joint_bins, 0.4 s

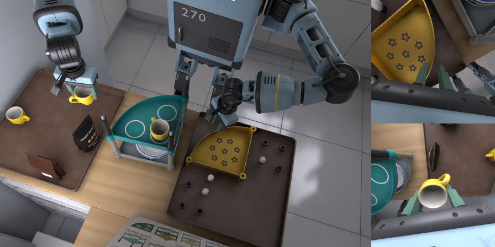R joints 121 38 -117 83 111 -81 25, 517 -263 1119, 0 0 -100, 24 -97 -1, 60. L joints 96 44 -111 122 72 -67 40, 361 167 942, 11 -7 -99, -66 -75 -2, 26. Torso joints 520. Base. Camera 912 201 1931, -46 -13 -88, -37 93 5

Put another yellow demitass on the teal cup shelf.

132 112 122 126 137 135 195 115 128 128 128 128 128 128 128 59 128 128 128 128
